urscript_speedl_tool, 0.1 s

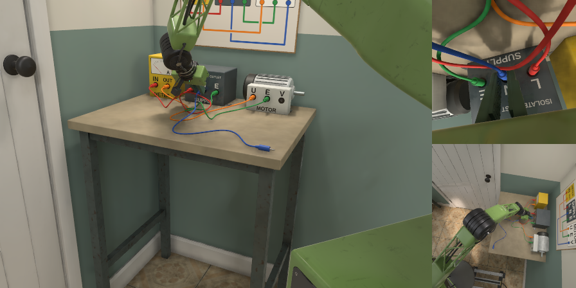R -46 286 1282, 30 67 68, -91 0 40, 12. Base. Camera 336, 1 35 94, 100 -3 0

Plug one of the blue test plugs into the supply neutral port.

speedl(in_tool([-0.025, 0.002, 0.029, 0.00, 0.00, 0.00]), a=5)
rq_move(255)
set_base([0.000, 0.000, 0.00])
